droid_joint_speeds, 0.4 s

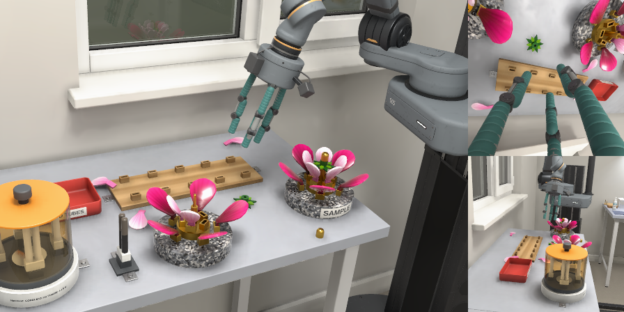R joints 53 -81 25 112 -29 32 54, 546 30 164, 32 -2 -95, 28 96 8, 55. Torso joints 818. Base. Camera 950 1155 746, -28 -84 -47, -96 28 7

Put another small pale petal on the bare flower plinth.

[0.06, 0.03, -0.21, 0.17, -0.72, 0.82, 0.55, 0.57, 0.000, 0.000, 0.000, 0.000]
